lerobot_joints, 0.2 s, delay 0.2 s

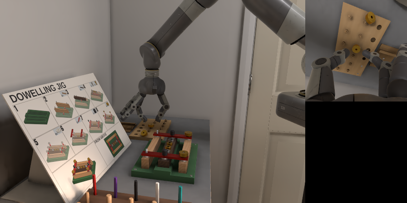R joints 27 43 -15 92 -1 55 -54, 532 -365 927, 0 0 -100, 99 -15 0, 34, tips 0 -30 176, 30 118 163, 0 27 178, -30 124 157. Torso joints 799. Base. Camera 743 673 1243, -20 -95 -23, -98 20 2
{"j1.pos": 26.9, "j2.pos": 42.5, "j3.pos": -14.9, "j4.pos": 92.2, "j5.pos": -0.9, "j6.pos": 55.0, "j7.pos": -53.6, "grip.pos": 22, "thumb_x.pos": 0.0, "thumb_y.pos": -29.6, "thumb_z.pos": 175.7, "index_x.pos": 30.3, "index_y.pos": 117.7, "index_z.pos": 163.0, "middle_x.pos": 0.0, "middle_y.pos": 27.3, "middle_z.pos": 178.1, "ring_x.pos": -30.3, "ring_y.pos": 123.9, "ring_z.pos": 157.3, "t1.pos": 798.8, "forward.pos": 0.0, "left.pos": 0.0, "turn_left.pos": 0.0}

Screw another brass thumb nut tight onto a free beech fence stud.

{"j1.pos": 27.1, "j2.pos": 43.7, "j3.pos": -14.6, "j4.pos": 92.3, "j5.pos": -0.2, "j6.pos": 53.5, "j7.pos": -53.3, "grip.pos": 22, "thumb_x.pos": 0.0, "thumb_y.pos": -29.7, "thumb_z.pos": 175.7, "index_x.pos": 30.3, "index_y.pos": 125.1, "index_z.pos": 156.7, "middle_x.pos": 0.0, "middle_y.pos": 26.8, "middle_z.pos": 178.0, "ring_x.pos": -30.3, "ring_y.pos": 124.2, "ring_z.pos": 157.0, "t1.pos": 798.8, "forward.pos": 0.0, "left.pos": 0.0, "turn_left.pos": 0.0}
